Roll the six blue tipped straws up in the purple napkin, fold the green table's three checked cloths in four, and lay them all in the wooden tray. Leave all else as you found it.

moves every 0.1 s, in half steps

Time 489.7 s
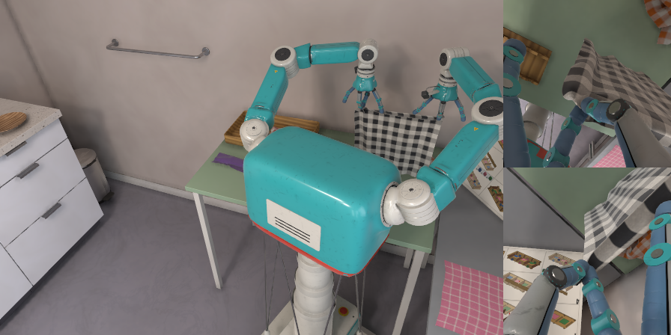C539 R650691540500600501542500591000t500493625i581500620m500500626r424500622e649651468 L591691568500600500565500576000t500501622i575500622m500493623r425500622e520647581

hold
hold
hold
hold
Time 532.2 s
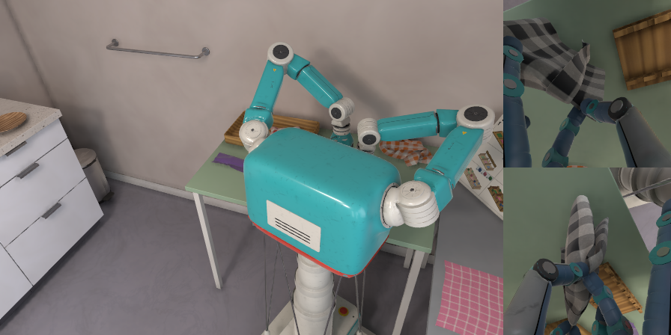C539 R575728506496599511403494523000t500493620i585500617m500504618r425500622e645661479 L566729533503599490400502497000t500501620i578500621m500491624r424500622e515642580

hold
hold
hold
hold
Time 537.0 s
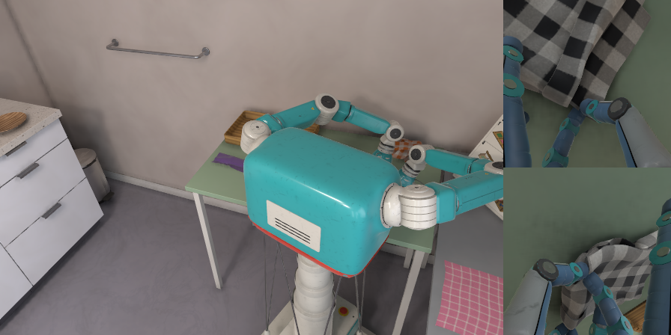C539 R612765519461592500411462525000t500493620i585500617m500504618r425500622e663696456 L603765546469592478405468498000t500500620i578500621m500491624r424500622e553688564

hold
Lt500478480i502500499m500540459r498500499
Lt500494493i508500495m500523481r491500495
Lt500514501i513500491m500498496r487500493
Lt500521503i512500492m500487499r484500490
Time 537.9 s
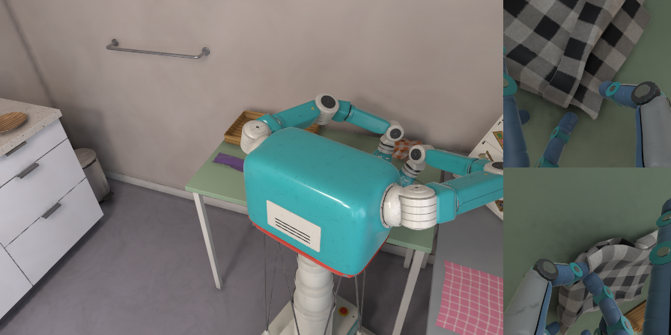C539 R612765519460592499411462525000t500493620i585500617m500504618r425500622e663696456 L603765546469592478405468498033t500524623i593500611m500477623r404500609e553688564

Li503500497r499500499
Lt500499500i503500497
Li503500497
Li502500498
Li502500498
hold
Li502500498
Li502500498
Li502500498
Li502500498
hold
R498498499503500500500 L498494499t500508500m500492500
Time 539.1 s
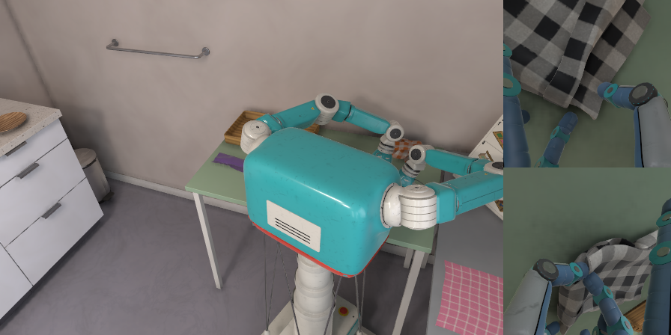C539 R612765519460592499411462525000t500493620i585500617m500504618r425500622e663696456 L603765546469592478405468498032t500523623i591500613m500477623r405500610e553688564

R500498497504500501500 L497490500t500517500m500484500
R500498497506500502500 L498484503m500485500
R498498499508500503500 L499478504
R498498499508500503500 L498474506m500495500
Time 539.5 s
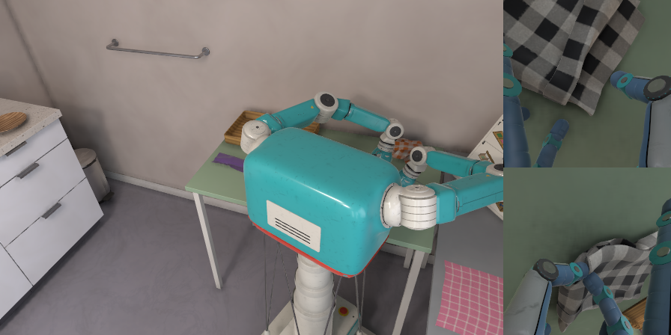C539 R612765519459591503412460523000t500493620i585500617m500504618r425500622e664697454 L603763547469592478405468498063t500539623i590500614m500462623r405500610e552686565

R500498497510500503500 L496472505
R500500497510500503500 L493476502501498498500e494474508
R500500497506500502500 L492484497504496495500
R500498500504500501500 L491488493503492492500
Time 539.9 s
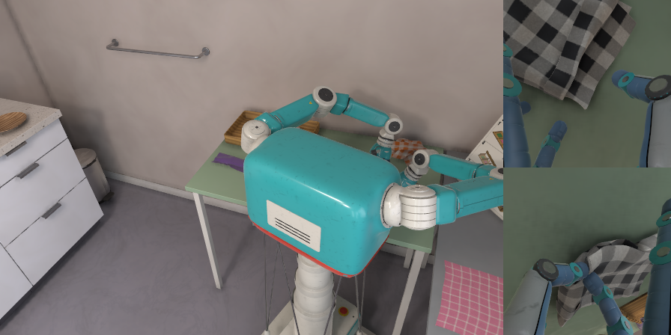C539 R612766519457590509412456521000t500493620i585500617m500504618r425500622e665697451 L602758548471593479405469496065t500539623i590500614m500461623r405500610e551681567

R498498499503500502500 L487492490502492491500
R498498499503500502500 L487492490503492492500
L489494489505492491500
R498496499503500500500 L487494487505492491500
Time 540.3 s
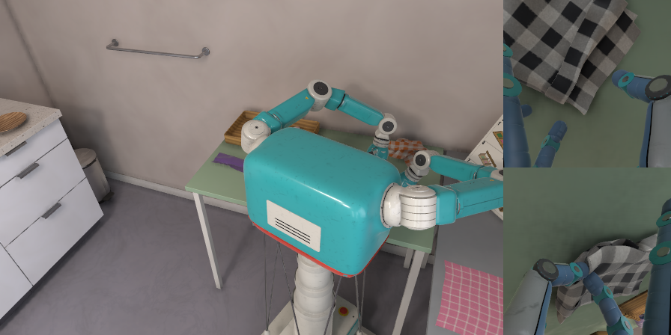C539 R612766519456589511413455520000t500493620i585500617m500504618r425500622e665698450 L600757546477595480404475491065t500539623i590500614m500460623r405500610e547677571

R498496499504500501500 L486492489503494492500
L487492490502494491500
R500498497502500501500 L489494489503492490500
R498498499504500501500 L486494489505492491500
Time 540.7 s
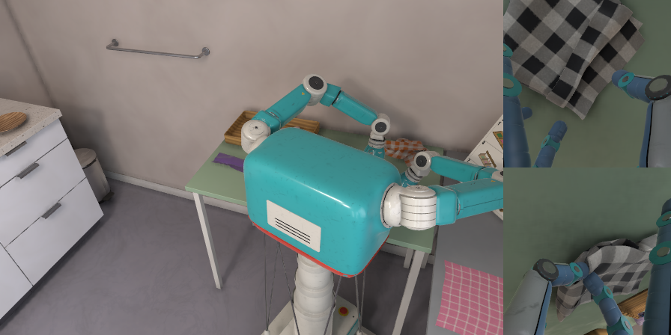C539 R612766519456589513413454519000t500493620i585500617m500504618r425500622e666698449 L597757544486597481403483484065t500539623i590500614m500460623r405500610e543672574

L487494487503492492500
L487494487505492491500
R498498499502500501500 L486494489505492491500
R498498499504500501500 L487492490505494491500
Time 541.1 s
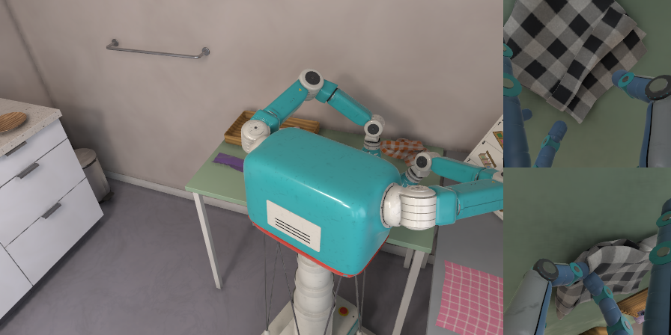C539 R612766519456588514413454518000t500493620i585500617m500504618r425500622e666699448 L595756542493598483403490478065t500539623i590500614m500460623r405500610e540668576

R498498499504500501500 L489492489503494492500
L489494489503492492500
R498498499502500501500 L487494490503492492500
R500498497503500502500 L489494491502494494500
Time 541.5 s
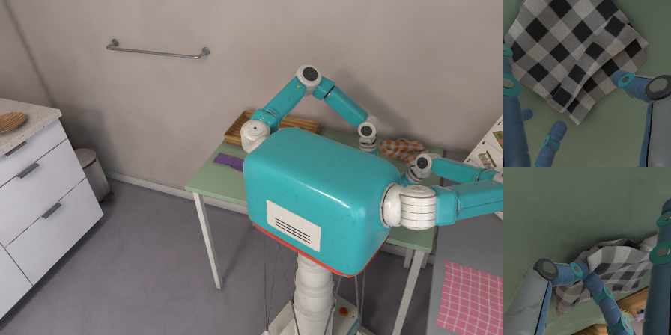C539 R612766519455588516414453517000t500493620i585500617m500504618r425500622e666699447 L593755540500599486404496473065t500539623i590500614m500460623r405500610e538663576

L493496492501496496500e497486498
R500496500 L496496495501498496500e498486496
hold
hold
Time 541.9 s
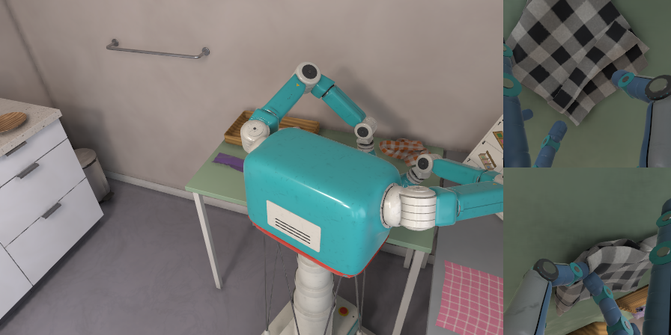C539 R612766519454587517414452516000t500493620i585500617m500504618r425500622e666699446 L592755538504599487404500471065t500539623i590500614m500460623r405500610e537661576

hold
L500500497
L501504496500498500500
L503508492500494500500
L505510491500492500500
